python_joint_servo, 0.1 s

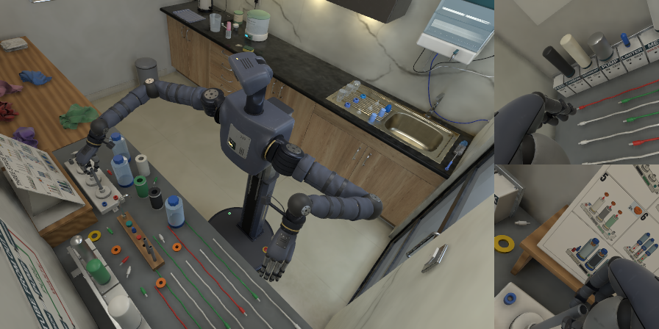R joints 74 68 -84 84 77 -45 13, 610 -433 1048, 0 0 -100, 99 11 0, 2, tips 16 35 124, 16 60 125, 7 44 67, -10 42 59, -22 41 53. L joints 108 107 -86 137 74 -84 49, 360 429 1211, 0 0 -100, -94 -34 0, 96, tips 15 12 123, 21 -106 124, 4 -106 125, -13 -107 122, -28 -104 102. Torso joints 827. Base. Camera 743 583 2079, -52 -43 -74, -72 69 11
right.servo_j([1.300, 1.187, -1.459, 1.459, 1.352, -0.787, 0.224])
right.gripper.move(0.002)
right.move_thumb(0.016, 0.035, 0.124)
right.move_index(0.016, 0.060, 0.125)
right.move_middle(0.007, 0.044, 0.067)
right.move_ring(-0.010, 0.042, 0.059)
right.move_little(-0.022, 0.041, 0.053)
left.servo_j([1.878, 1.863, -1.497, 2.388, 1.292, -1.462, 0.851])
left.gripper.move(0.096)
left.move_thumb(0.015, 0.012, 0.123)
left.move_index(0.021, -0.106, 0.124)
left.move_middle(0.004, -0.106, 0.125)
left.move_ring(-0.013, -0.107, 0.122)
left.move_little(-0.028, -0.104, 0.102)
torso.move(0.827)
base.move(0.000, 0.000, 0.000)

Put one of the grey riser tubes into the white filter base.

right.servo_j([1.300, 1.188, -1.481, 1.458, 1.351, -0.766, 0.229])
right.gripper.move(0.000)
right.move_thumb(0.017, 0.041, 0.122)
right.move_index(0.017, 0.053, 0.123)
right.move_middle(0.006, 0.044, 0.066)
left.servo_j([1.877, 1.863, -1.499, 2.389, 1.289, -1.460, 0.852])
torso.move(0.828)
